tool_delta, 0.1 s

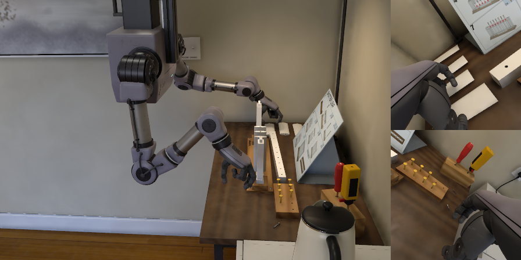R 109 697 1262, -14 99 -3, 97 13 -19, 54, tips 15 12 124, 24 81 126, 5 81 125, -11 40 66, -27 38 59. L 350 804 2061, 0 100 -1, -99 0 12, 36, tips 16 -12 113, 24 -81 114, 5 -44 74, -11 -40 66, -27 -38 59. Base. Camera 853, -1 37 93, 100 3 0

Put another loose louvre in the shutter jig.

R500500500500500500499t500500500i500500500m500500500r500500499l500500500 L501499510500500500501t499500500i500500501m500500500r500500500l500500499
